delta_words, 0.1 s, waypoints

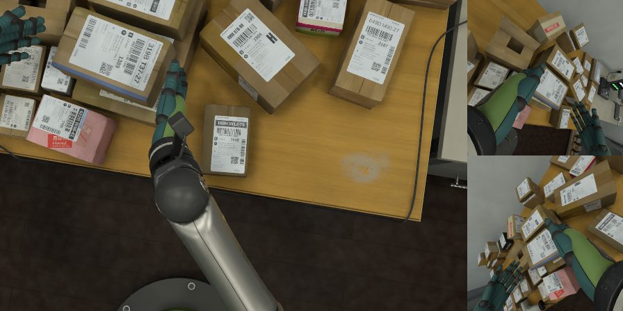R -170 783 169, -81 27 52, 56 59 57, 27, tips 56 104 75, 26 139 102, 5 153 102, -17 145 98, -40 123 85. L -315 781 220, 93 31 -18, 8 -68 -73, 28, tips 55 -104 74, 26 -141 101, 5 -153 102, -17 -145 97, -40 -123 85. Camera 1048, 0 100 8, 100 0 0

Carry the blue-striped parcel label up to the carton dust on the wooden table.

R left 4 up 1 away 7 cw 3 tipleft 4 close 1t500500500i500504495m500500500r500500500l500500501 L left 4 up 1 away 10 tipnear 2 ccw 3 tipright 3 close 1t500499500i501497496m500500500r500500500l500500501
